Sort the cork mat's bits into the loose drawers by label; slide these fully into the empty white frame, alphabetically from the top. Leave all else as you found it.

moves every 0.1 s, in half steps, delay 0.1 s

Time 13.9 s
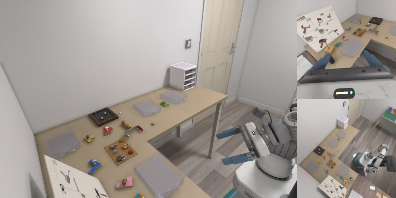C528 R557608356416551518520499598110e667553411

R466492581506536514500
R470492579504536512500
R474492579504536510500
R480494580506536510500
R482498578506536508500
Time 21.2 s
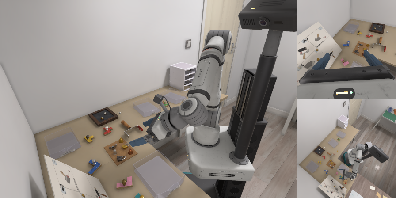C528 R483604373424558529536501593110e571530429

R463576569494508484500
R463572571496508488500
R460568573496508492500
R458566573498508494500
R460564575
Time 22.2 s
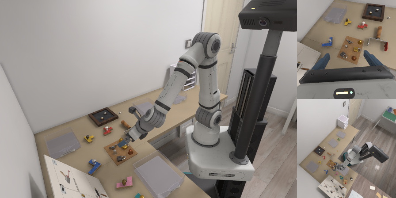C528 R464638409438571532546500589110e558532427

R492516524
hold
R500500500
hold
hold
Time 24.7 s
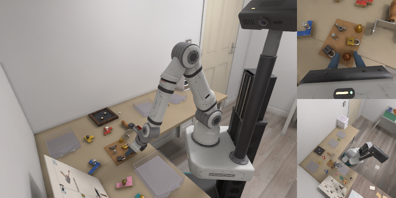C528 R465670418446580527545500589045e536541421

hold
R500498500500500500460
R500500500500500500460
R500500500500500500460
R500500500500500500466
hold
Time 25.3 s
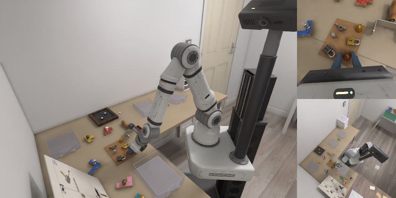C528 R465670418446580527545500589030e536541421

hold
hold
hold
R500480502
R500456506
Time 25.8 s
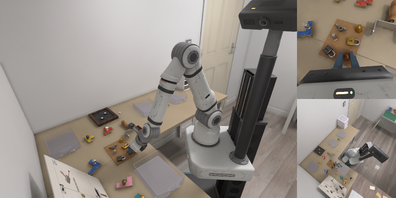C528 R465669418446580527545500589021e536541421

R497440532
R495442562
R490454590502502500500
R492466606502504500500
R496474612
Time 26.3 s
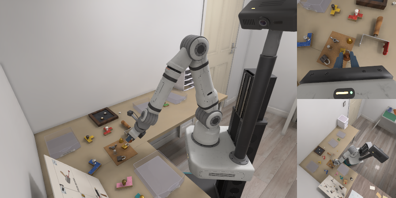C528 R463656432446580527545500589020e547535430

R498476614502502500500
R502480612502502500500
R504484612
R508486612
R512486612500502498500
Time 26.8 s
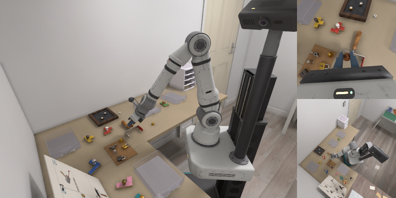C528 R463652460447580529547499588020e553533440

R514488612
R516492612
R522494612
R526496611
R528496611
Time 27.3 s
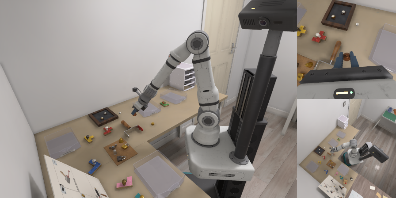C528 R467649489448580529547499588020e555532448

R530498609500500500500
R536500609
R538502607
R540506605500498502500
R540506601
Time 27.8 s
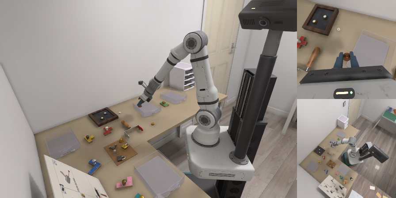C528 R476649516448580528547500588020e555534458

R540510591500498502500
R536512577
R525520555502498500500
R515524532
R508516514
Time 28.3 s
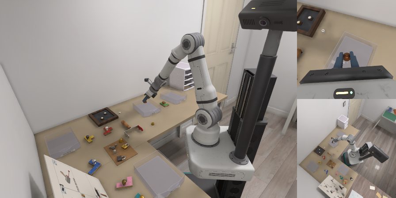C528 R484653535446580527545500589020e554537470

R504506504
hold
hold
hold
hold
R504522504
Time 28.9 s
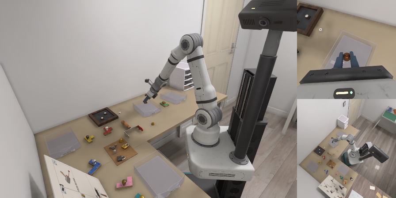C528 R485655537446580527545500589020e554538472

R508544508
R508560508
R504558504
R502550500
R502540500500500500514
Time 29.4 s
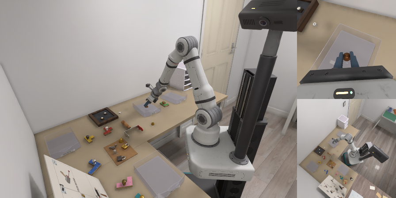C528 R486666538446580527545500589020e549542479

R502522500
R500508500
R498502500
hold
R500500500500500500486
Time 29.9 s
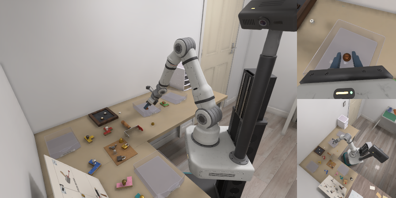C528 R486669538446580527545500589034e547544482

hold
hold
hold
R500476500500500500512
R500452500500500500523
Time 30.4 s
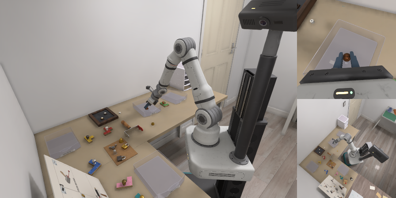C528 R486669538446580527545500589022e547544482

R496436496
R490440490500502500500
R469444467500508500500
R449448441500512502500
R438460419500516502500
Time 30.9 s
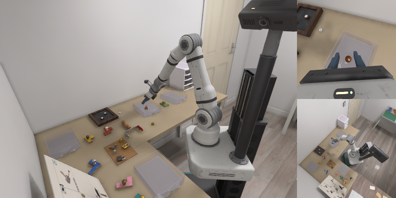C528 R482654534447580529548500588045e553538471

R436474411500516500500
R436486405500518498500
R438492401500518498500
R444498397500518500500
R450500395500516500500
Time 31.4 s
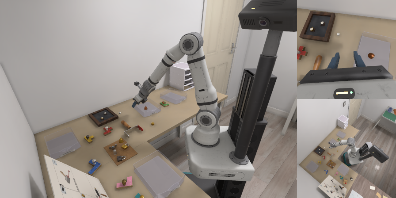C528 R468649513452580537559499580045e550535457

R454502393500516500500
R458506391498516500500
R460508389500516500500
R464510389500516500500
R470510387500516500500
